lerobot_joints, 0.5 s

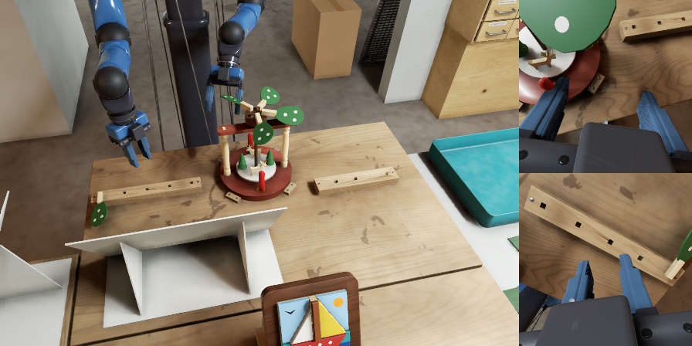R joints -11 25 80 5 -99 -34, 593 -100 1006, 9 10 -99, 72 -69 0, 32. L joints -15 -26 129 1 -61 -1, 411 127 1020, 64 -18 -74, -27 -96 0, 78. Torso joints 830. Base. Camera 1407 154 1735, -71 6 -71, 8 100 0
{"right_j1.pos": -10.7, "right_j2.pos": 24.8, "right_j3.pos": 80.3, "right_j4.pos": 4.8, "right_j5.pos": -98.8, "right_j6.pos": -34.5, "right_grip.pos": 34, "left_j1.pos": -14.6, "left_j2.pos": -25.7, "left_j3.pos": 128.7, "left_j4.pos": 0.7, "left_j5.pos": -61.2, "left_j6.pos": -1.0, "left_grip.pos": 83, "t1.pos": 829.8, "forward.pos": 0.0, "left.pos": 0.0, "turn_left.pos": 0.0}

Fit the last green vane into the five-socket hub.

{"right_j1.pos": 0.8, "right_j2.pos": 26.1, "right_j3.pos": 65.6, "right_j4.pos": 1.4, "right_j5.pos": -85.3, "right_j6.pos": -11.1, "right_grip.pos": 34, "left_j1.pos": -14.5, "left_j2.pos": -25.7, "left_j3.pos": 128.7, "left_j4.pos": 0.8, "left_j5.pos": -61.1, "left_j6.pos": -1.1, "left_grip.pos": 83, "t1.pos": 829.9, "forward.pos": 0.0, "left.pos": 0.1, "turn_left.pos": 0.0}
